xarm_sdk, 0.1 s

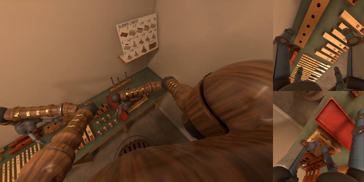R 476 -111 849, 2 -28 -96, 99 14 -2, 13, tips 0 -7 176, 145 0 159, 1 26 186, -146 0 157. L 536 541 981, 0 0 -100, 0 -100 0, 195, tips 0 110 179, 110 0 179, 0 -110 179, -110 0 179. Base. Head -25 56. Camera 98 -32 1716, 50 -24 -83, -42 -91 0
right.set_servo_cartesian([476.3, -111.1, 849.3, -179.0, 16.5, 98.1])
right.set_gripper_position(57)
right.move_thumb(0.0, -6.7, 176.1)
right.move_index(144.8, 0.2, 158.8)
right.move_middle(1.4, 26.0, 185.5)
right.move_ring(-146.0, -0.3, 157.4)
left.set_servo_cartesian([536.0, 540.7, 980.6, -180.0, 0.1, 0.0])
left.set_gripper_position(850)
left.move_thumb(0.0, 109.7, 178.8)
left.move_index(109.8, 0.0, 178.8)
left.move_middle(0.0, -109.8, 178.8)
left.move_ring(-109.8, 0.0, 178.8)
base.move(0.0, 0.0, 0.0)
head.move(-25.1, 56.2)

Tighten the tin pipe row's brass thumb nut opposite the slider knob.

right.set_servo_cartesian([482.4, -105.6, 846.5, -179.9, 15.9, 95.7])
right.set_gripper_position(0)
right.move_thumb(0.0, 15.2, 162.7)
right.move_index(146.2, 0.2, 157.8)
right.move_middle(1.2, 12.9, 180.5)
right.move_ring(-146.0, -0.3, 157.7)
left.set_servo_cartesian([536.5, 541.0, 980.1, -180.0, 0.1, 0.0])
head.move(-25.0, 56.2)
